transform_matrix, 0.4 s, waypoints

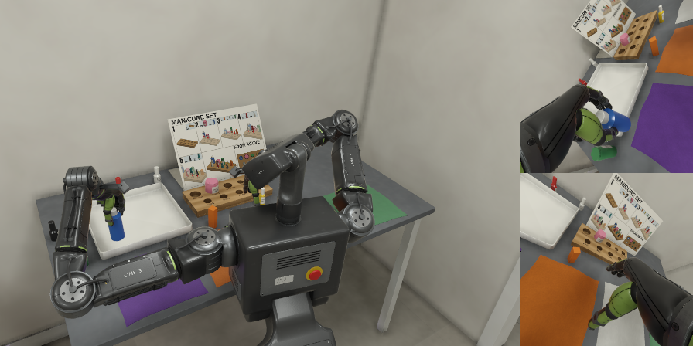R 294 9 185, 0 0 -100, 100 0 0, 96, tips 15 -12 123, 21 106 124, 4 106 125, -13 107 122, -28 104 102. L 311 440 187, 0 0 -100, -91 42 0, 35, tips 15 -19 124, 24 -69 125, 6 -70 126, -10 -43 56, -22 -42 51. Base. Camera -775 376 967, 81 -29 -51, -31 -95 5
right matrix: 0.000 1.000 0.001 0.294 1.000 0.000 -0.002 0.009 -0.002 0.001 -1.000 0.185; gripper: 0.096; thumb: 0.015 -0.012 0.123; index: 0.021 0.106 0.124; middle: 0.004 0.106 0.125; ring: -0.013 0.107 0.122; little: -0.028 0.104 0.102
left matrix: -0.421 -0.907 0.001 0.311 -0.907 0.421 -0.003 0.440 0.003 -0.002 -1.000 0.187; gripper: 0.035; thumb: 0.015 -0.019 0.124; index: 0.024 -0.069 0.125; middle: 0.006 -0.070 0.126; ring: -0.010 -0.043 0.056; little: -0.022 -0.042 0.051
base: 0.000 0.000 0.000

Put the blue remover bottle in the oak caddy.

right matrix: 0.000 1.000 0.001 0.294 1.000 0.000 -0.001 0.009 -0.001 0.001 -1.000 0.185
left matrix: -0.527 -0.850 0.001 0.419 -0.850 0.527 0.004 0.340 -0.004 0.001 -1.000 0.180; gripper: 0.020; thumb: 0.016 -0.035 0.122; index: 0.023 -0.062 0.124; middle: 0.006 -0.062 0.123; ring: -0.010 -0.042 0.056; little: -0.021 -0.042 0.051
